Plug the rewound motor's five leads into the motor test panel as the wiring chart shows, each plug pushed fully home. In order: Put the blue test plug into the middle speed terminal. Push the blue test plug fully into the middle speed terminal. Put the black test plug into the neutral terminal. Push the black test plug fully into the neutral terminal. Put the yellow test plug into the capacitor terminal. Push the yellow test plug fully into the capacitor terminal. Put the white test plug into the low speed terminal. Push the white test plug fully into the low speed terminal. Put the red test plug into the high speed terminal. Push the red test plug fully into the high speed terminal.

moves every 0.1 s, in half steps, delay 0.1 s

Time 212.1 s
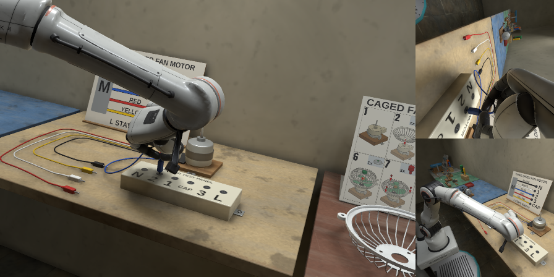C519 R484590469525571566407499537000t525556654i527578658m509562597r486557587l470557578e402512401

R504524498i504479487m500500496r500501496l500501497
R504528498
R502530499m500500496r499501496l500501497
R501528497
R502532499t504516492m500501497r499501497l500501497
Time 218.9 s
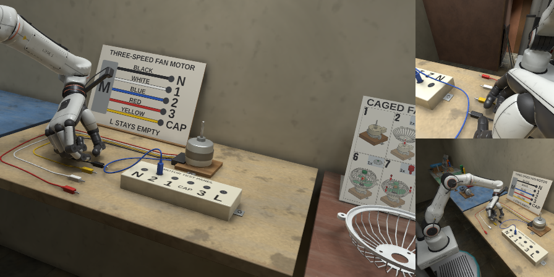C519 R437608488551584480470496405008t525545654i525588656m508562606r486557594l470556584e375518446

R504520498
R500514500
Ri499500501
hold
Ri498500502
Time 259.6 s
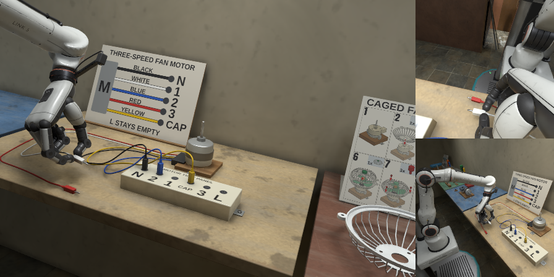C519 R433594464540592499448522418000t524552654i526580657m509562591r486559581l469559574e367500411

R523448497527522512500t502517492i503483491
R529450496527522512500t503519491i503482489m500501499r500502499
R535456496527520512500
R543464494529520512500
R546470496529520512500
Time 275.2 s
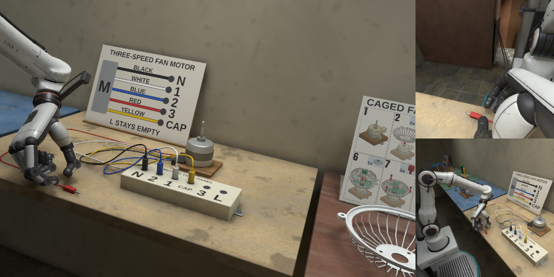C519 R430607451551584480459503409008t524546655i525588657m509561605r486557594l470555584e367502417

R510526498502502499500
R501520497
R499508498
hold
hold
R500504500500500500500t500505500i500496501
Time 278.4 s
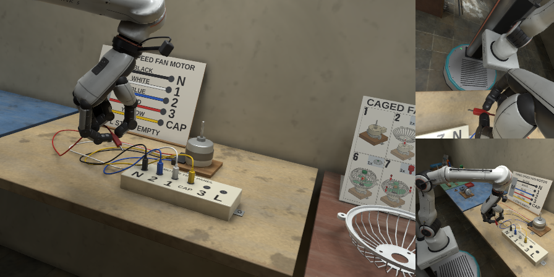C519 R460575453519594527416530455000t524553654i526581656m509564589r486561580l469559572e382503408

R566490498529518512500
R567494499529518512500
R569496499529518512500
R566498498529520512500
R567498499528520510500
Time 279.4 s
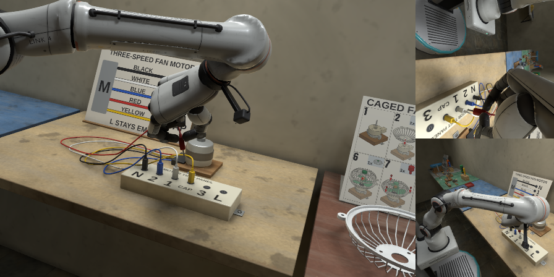C519 R498572456514574566401517502000t524553654i526581656m509564589r486561580l469559572e419526402

R566514498531520511500
R558524499528520510500
R546534500526518510500
R530542500523516508500
R515548500518514506500
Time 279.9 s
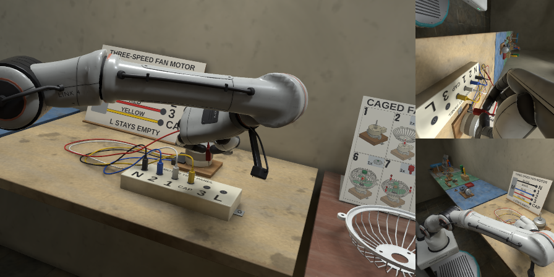C519 R512579456518558579402503520000t524553654i526581656m509564589r486561580l469559572e431541397

R504546500512510503500
R498542501
R496530502
hold
Rt503516492i503483490
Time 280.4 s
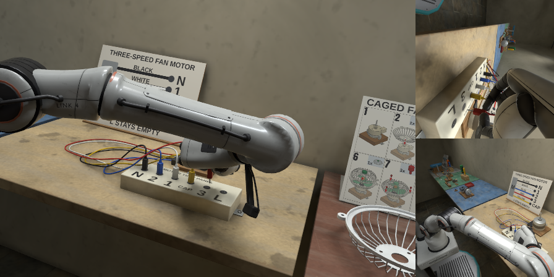C519 R513588456521554582403500525000t524553654i526581656m509564589r486561580l469559572e430540395

R497498499t502512495i502487493m500501499r499501499l500501499
Rt502507497i502491496r499501498
Rm500500499r500501499
Rl501499500
R496498502m500499501
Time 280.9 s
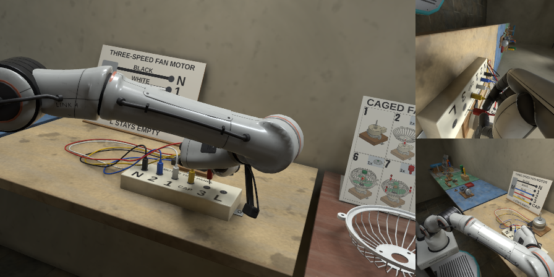C519 R513588456521554582403500525000t525553654i526580657m509564588r486562579l468560571e430540395

hold
hold
R496498500
hold
R497500499501500502500
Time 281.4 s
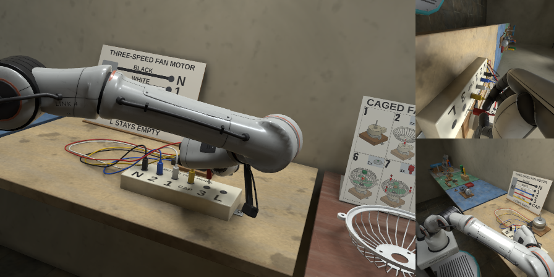C519 R513588456521554582403500525000t525553654i526580657m509564589r486562579l469559572e430539396

R496506502503500507500
R495512504503500512500
R497512503501500508500
R499510503
R498508501
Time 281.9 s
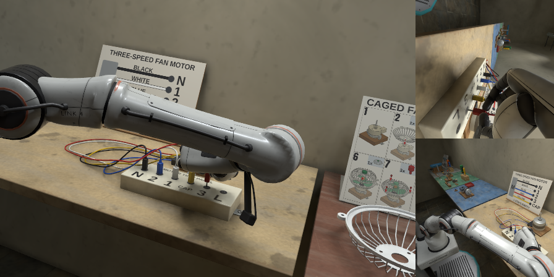C519 R513591457517554582403493525000t525553654i526580657m509564589r486562579l469559572e432543396

R498508501
R498510501
R498512501t502510496i502490494
R498510501t502511495i502488493
R498506501t503513494i502486492
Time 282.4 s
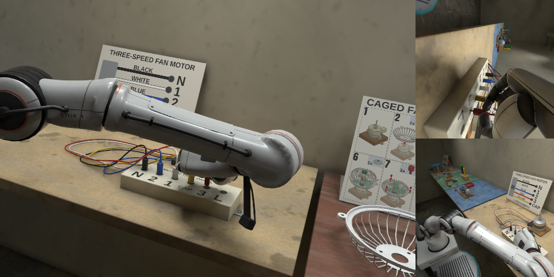C519 R513592457518554582403494525000t524553654i527580656m509564589r486562579l469559572e432543396

Rt503515493i502484491
Rt504517492i504483490
Rt503514494i503486492
R498502501t501504498i500495497
Rt499499500i493501500
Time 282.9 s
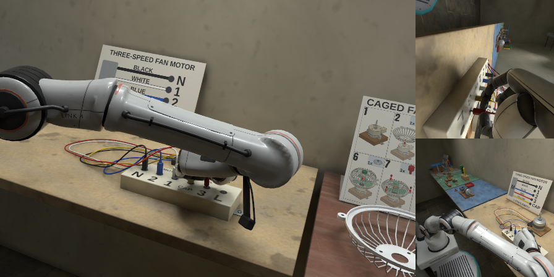C519 R512593457517554582403493525000t524553654i529580656m509564589r486562579l469559572e432543396

R498500501t500498500i497502500
R496496502t501498500i499502500
R499490503488500498500t501498500i499503500
R500482504476498499500t500497500i499503500
R500478504471498497500
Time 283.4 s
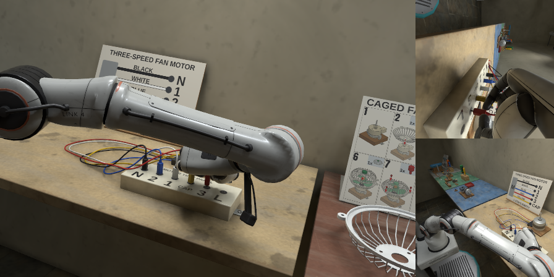C519 R513591457517561578403496524003t524549654i525584656m509564589r486562579l469559572e432543397

R501482502471500499500t500498500i500502500m500499506r500498505l501498505
R499486503482500499500m500499508l500498504
Rm500499508r500497510l501497508
Rm500500509r500499506l501499505
Rm500499507r500500505
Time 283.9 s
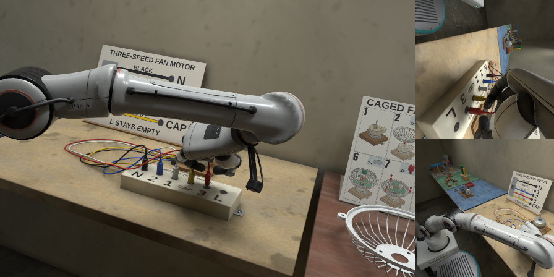C519 R513590457517571568403500524005t524547654i525586656m509562598r486558588l469556579e432544400

Rt501503501i500498501m499500507r500499506l501499505
Rt500505501i500496501
Ri500495500m500500502
Rt500504500i501494499m500500501
Rt500503500i500494500
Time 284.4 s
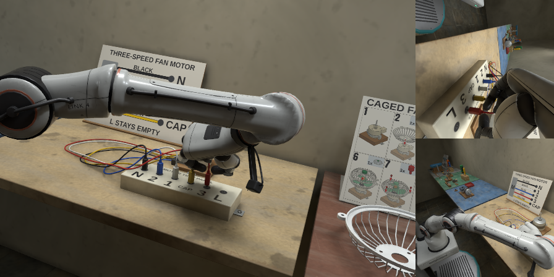C519 R513590457517571569403500524000t524552655i526582657m509562605r486557594l470555584e432544400

Rt500503500i500495500
Rt500503500i500495500
Rt500504499i501495499
Rt501503498i501495497r500500499
Rt502511494i503487493m500500496r500500496l500501497
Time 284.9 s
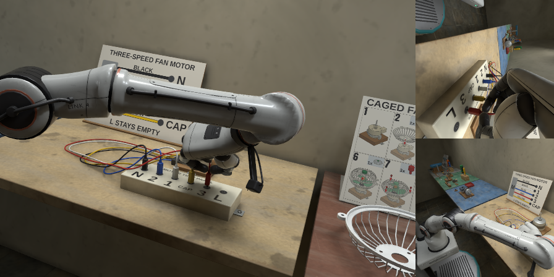C519 R513590457517571569403500524000t524554655i526578658m509562605r486557594l470555584e432544400

Rt503518490i504481488l501500496
Rt503520489i504479487m500500495r500500496l501501496
Rm500500495r500500496l501501496
R500504500r500500496
R500510500t502518490m500500496r500501496l500501497
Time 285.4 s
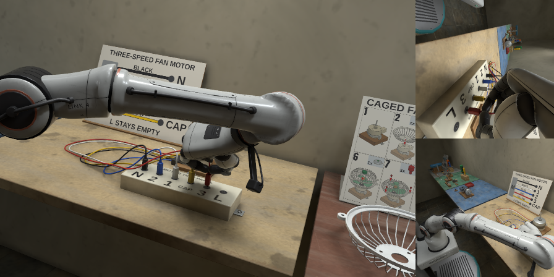C519 R513590457517571569403500524000t525556654i526576657m509562598r486557587l470557578e432544400

R500516500m500500496r500501496l500501497
R502522499
R502526499m500500496r499501496l500501497
R502528499m500500496r499501496l500501497
R502532499
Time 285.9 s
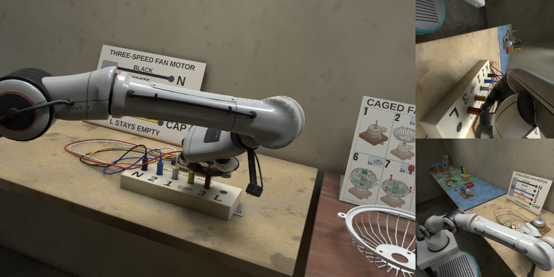C519 R513591457517570569403500524000t525557654i526576657m509562592r486559582l469558574e433544400

R502538499498500501500m500501497r500502498l500501498
hold
R502536499
R502526499
R502516499
R502506499
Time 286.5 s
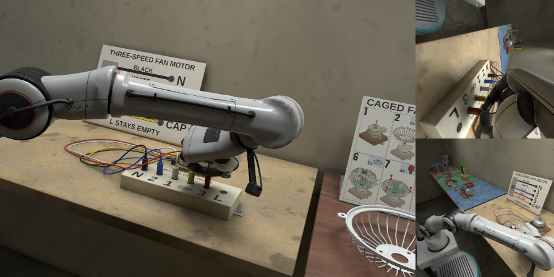C519 R513591457517571568403500524000t525556654i526576657m509563589r486560580l469559572e433545400

R500498500
hold
R498498501
hold
hold
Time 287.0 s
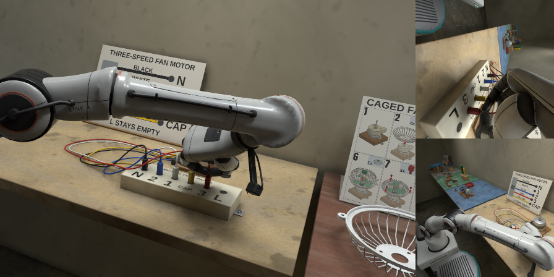C519 R513591457517571568403500524000t525556654i526576657m509563589r486560580l469559572e433545400

R499498498t502515492i503484490m500501501r499500501l500500501
R498496496t501501498i501499495m500501505r500499502l501500504
R498496494t499485500i498515499m500499513r500497509l501497510
R496498491t498480502i496519499m500500511r500497512l501497506
R493492479t498478503i496521502m500500509l500499504
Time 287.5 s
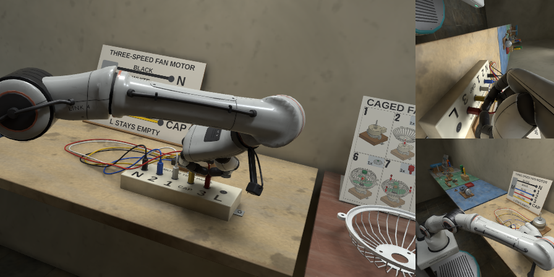C519 R513591457517571568403500524001t525550654i526583655m509562598r486558586l469557578e432544400

R488488466t499489502i498510501m500500505r500500506l500500502
R479482457t500497499i499503500
R468474455l500500502
R457466460l501500502
R449458472
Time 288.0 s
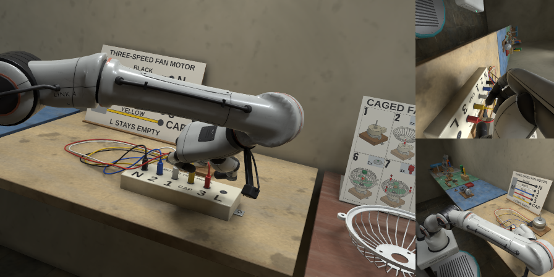C519 R508586447518570569403500525024t524535655i524598656m509562605r486557594l469557582e425532395

R448458481
R452462486l500499501
R463470490l500499501
R471476493
R481486497l501500501
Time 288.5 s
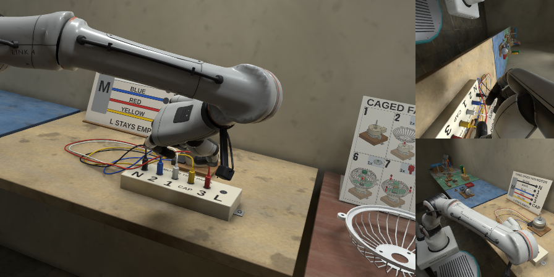C519 R497577442518570569403501525023t524535655i524598656m509562605r486557594l469556584e415521393

hold
hold
hold
hold
hold
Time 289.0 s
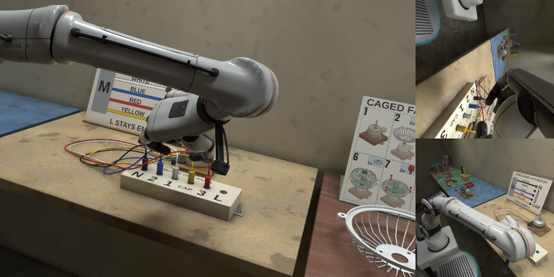C519 R495576441517571568403500524023t524535655i524598656m509562605r486557594l470556585e414521393

hold
hold
hold
hold
hold
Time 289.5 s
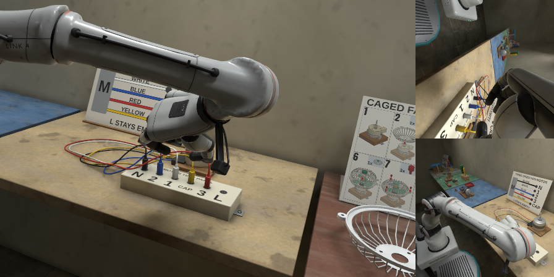C519 R495576442517571568403500524023t524535655i524598656m509562605r486557594l470556585e414521393

hold
hold
hold
hold
hold
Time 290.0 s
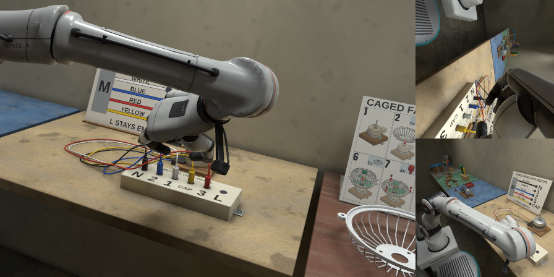C519 R495576442517571568403500524023t524535655i524598656m509562605r486557594l470556585e414521393

done
